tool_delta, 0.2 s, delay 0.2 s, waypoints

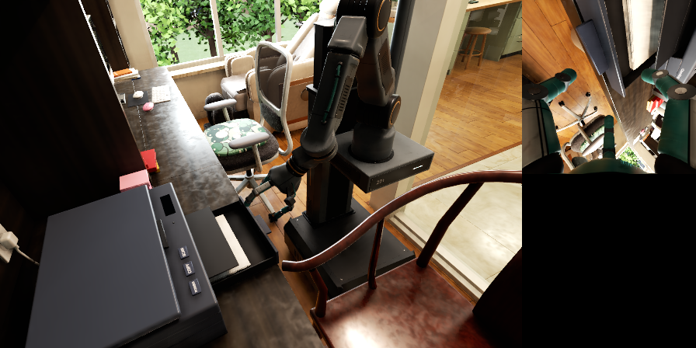R -40 581 635, -62 78 6, -70 -58 42, 103, tips 0 -60 147, 52 30 147, -52 30 147. Camera 664, -5 60 80, 100 8 0

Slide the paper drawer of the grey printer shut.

R529512522480510498501t500501500i500500500m500500500
